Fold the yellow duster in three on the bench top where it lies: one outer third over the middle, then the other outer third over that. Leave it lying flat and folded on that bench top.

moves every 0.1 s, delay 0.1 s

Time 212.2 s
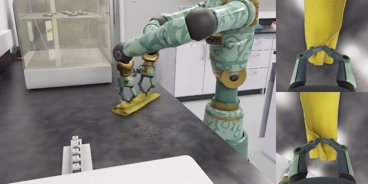C519 R504579482486597479416500554006t500490595i500507594e522524552 L489579459507599511584500446005t500509594i500494594e540513430

hold
Li500498501
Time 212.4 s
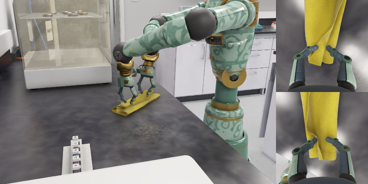C519 R504579483486597479416500554017t500486596i500514597e522524552 L489579459507599511584500446016t500514596i500487596e540513431

hold
R501498502499501501500t500501500i500499500 L501498502
R502494503495501503500t500505498i500492497 L501493505502501499500t500495499i500508498
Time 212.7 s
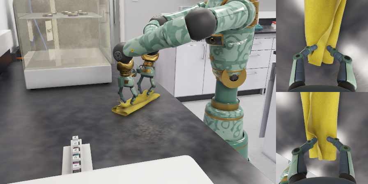C519 R504579483486597479416500554018t500485596i500514597e522524552 L489579459507599511584500446017t500514596i500486597e540513431

R501490505492501505500t500502500i500498500 L500489510503501498500t500498500i500502500
R498494508493501504500t500505498i500491497 L497494516503501498500t500494498i500510496
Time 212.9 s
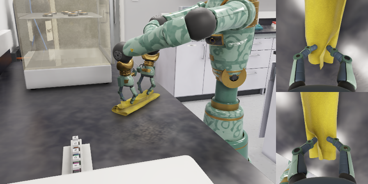C519 R504579483485596477416500554015t500487596i500512597e521524554 L489578460508599512584500446016t500513596i500487597e540512431

R495502510t500498501i500502501 L495502518t500501501i500498501
R496510508t500499501 L496509513i500498501
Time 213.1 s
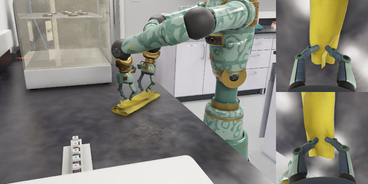C519 R504577484481594471416500555010t500489595i500510596e521524558 L488577463509599514584500445010t500511595i500490596e538512432

R498514504 L500514505
R501513501 L505514499
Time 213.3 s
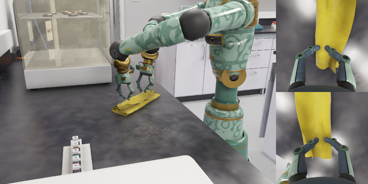C519 R502579486481594471417500555011t500488596i500510596e521525559 L487579466509599514584500445010t500511596i500490596e537514434

R503511500t500497500i500504500 L507511498i500499500
R504506501 L506507498i500499500
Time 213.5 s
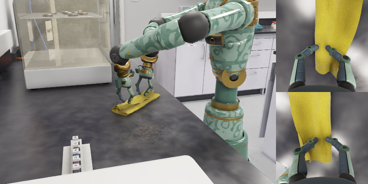C519 R502582486481594471416500555013t500488596i500511596e522527559 L487582465509599514584500445013t500512596i500489597e537515434

R505502502t500495500i500506500e499499500 L503505499
R508500506t500496500 L502503500t500501500e497498503
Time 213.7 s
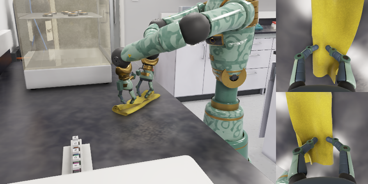C519 R503584486481594471417500555016t500486596i500513596e522528559 L488584465509599515584500445013t500512596i500488597e537516434

R511500510t500493500i500508500 Le497498503
R512500512t500493500i500508500 Lt500502501
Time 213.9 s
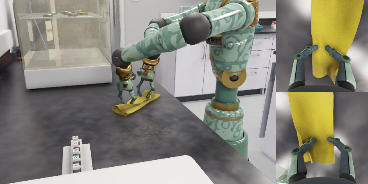C519 R504584487481594471416500555021t500484596i500516596e521527560 L488584465509599515584500445013t500511596i500487596e537515434

R513500512t500494500i500507500 Lt500502501i500500501
R511502511t500495500i500506501
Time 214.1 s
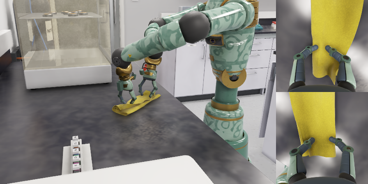C519 R506584489481594471416500555029t500480596i500520596e521527562 L488584465509599515584500445013t500511596i500488596e537515434

R509503508 Lt500503501
R506503505t500503500i500495500
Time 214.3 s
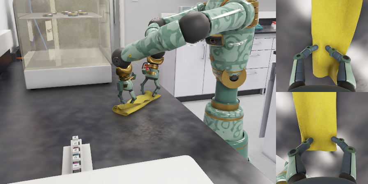C519 R508584491481594471416500555035t500477596i500523596e521527564 L488584465509599515584500445013t500511596i500488596e537515434

Rt500510498i500485497
Rt500516496i500476493
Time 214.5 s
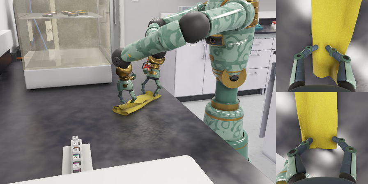C519 R509584492481594470416500555036t500477596i500524596e521527565 L488584465509598515584500445013t500512596i500488596e537515434

Rt500517495i500474491 Lt500503501
Rt500510497i500484495 Li500499502
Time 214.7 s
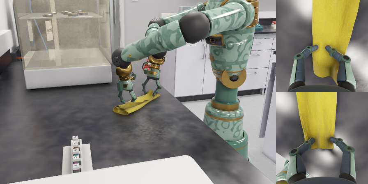C519 R510584492481594470416500555021t500484595i500516595e521527565 L488584465509598515584500445013t500512596i500488596e537515434

Rt500506499i500493499 Lt500504502
Rt500503501i500498502
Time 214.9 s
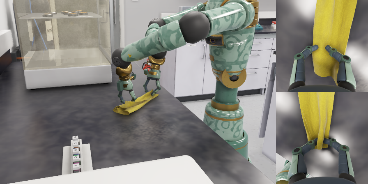C519 R510585492481594471416500555004t500490593i500505592e522528565 L488584465509598515584500445013t500512596i500488596e537515434

Rt500501501i500500502
R500501502t500500501i500502502 L502502498t500508501i500494501
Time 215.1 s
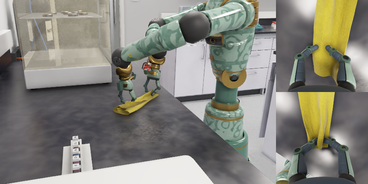C519 R510584492481594470416501555004t500491594i500506593e522527565 L488584465509598515584501445013t500512596i500488597e537515434

R499501503502500499500t500494501i500508502 L501501496499499499500t500509501
R499501504t500488502i500516503 L499500491t500512500i500490501
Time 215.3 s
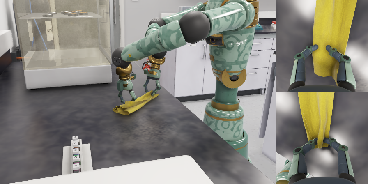C519 R510584492481594471416501555006t500490595i500506594e521527566 L488584465509598515584500445016t500514597i500487597e537515434

R499502503501499500500t500485502i500519503 L496500486t500510500i500490501
R499502503t500485502i500519502 L494500483t500511499i500488500
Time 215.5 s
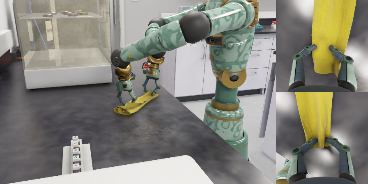C519 R509584493482594472416500555016t500485595i500512595e521527566 L488584462510598514584499446027t500520597i500483597e537515434

Rt500486501i500518501 L492500482i500490500
R500503502t500487501i500517501 L492500481t500508499i500490499
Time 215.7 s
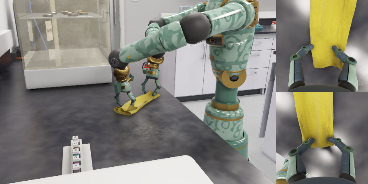C519 R509584493482594472416500554029t500479596i500519596e521527566 L486584459510598514584499446039t500526596i500477597e537516434

Rt500489500i500515500 L492499481t500505500i500496500
Rt500490500i500512500 L492499481t500496500i500508499
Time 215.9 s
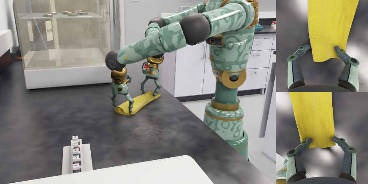C519 R508584493482594472416500554039t500476596i500525596e521527566 L484584454510599514584499446047t500530596i500472597e537516434

R502500501i500503500 L492499482t500484498i500524494
R503493501t500491501i500496501 L494493486t500485498i500520495
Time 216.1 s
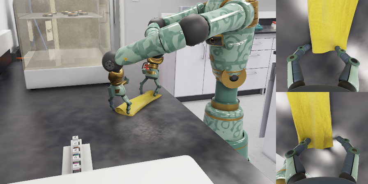C519 R508584493482594471416501554051t500472595i500534596e521527566 L482584450510598514584499446043t500529596i500475597e536517435

R503482501i500494501 L497482492t500502501i500493501
R505472502t500493500i500503500 L501471497t500517502i500477503
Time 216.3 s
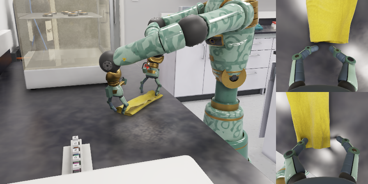C519 R509582493482594472416500554055t500466596i500532597e521526566 L481582447510598514584499446017t500517594i500490593e536517435

R507465504t500498500i500505500e496479506 L504464501i500476503
R508461504t500501500e496476506 L506461504
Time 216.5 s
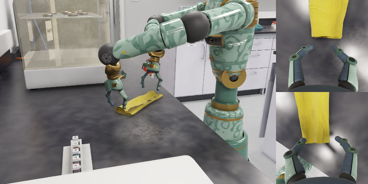C519 R510576494482594472416500554058t500462596i500532597e521524567 L481576447510599514584499446044t500529597i500474597e537515434

R509460505e497477506 L508460505e506479493
R509463505e498479505 L508463506
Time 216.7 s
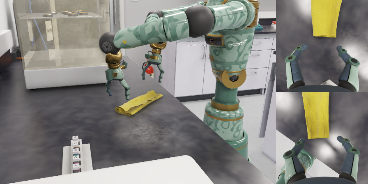C519 R511568495482594472416500554061t500463596i500535597e520518569 L482567447510599514584499446058t500535597i500466597e539511432

R508468504 L508468506
R506478503 L506478505
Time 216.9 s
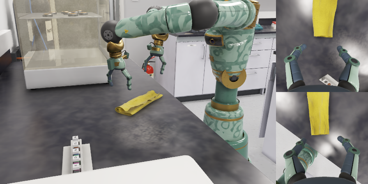C519 R513560495482594472416500554060t500464596i500535597e519514570 L484560448510599514584499446060t500535597i500465597e540506430

R504489502 L503489503
hold
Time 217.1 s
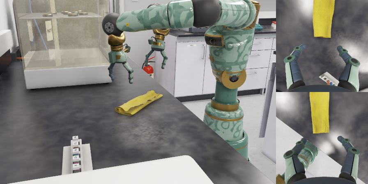C519 R514556496482594472416500554060t500464596i500535597e519511571 L484556449510599514584499446060t500535597i500465597e542504429

L501499501
hold
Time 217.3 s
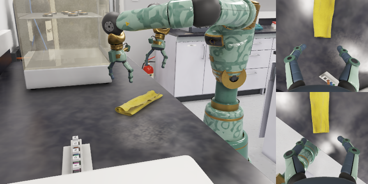C519 R514556496482594472416500554060t500464596i500535597e519510571 L484556449510599514584499446060t500535597i500465597e542504429

hold
hold
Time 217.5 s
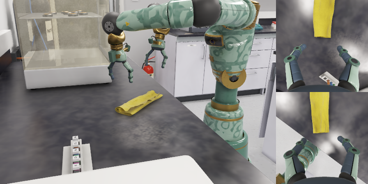C519 R514556496482594472416500554060t500464596i500535597e519511571 L484556449510599514584499446060t500535597i500465597e542504429

hold
hold
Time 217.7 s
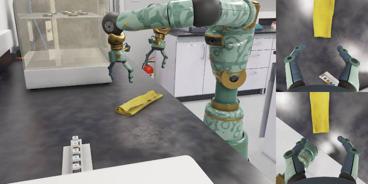C519 R514556496482594472416500554060t500464596i500535597e519511571 L484556449510599514584499446060t500535597i500465597e542504429

hold
hold
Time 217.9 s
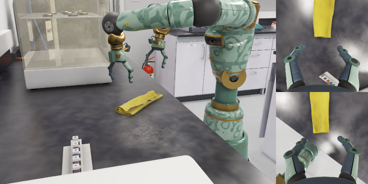C519 R514556496482594472416500554060t500464596i500535597e519511571 L484556449510599514584499446060t500535597i500465597e542504429

done
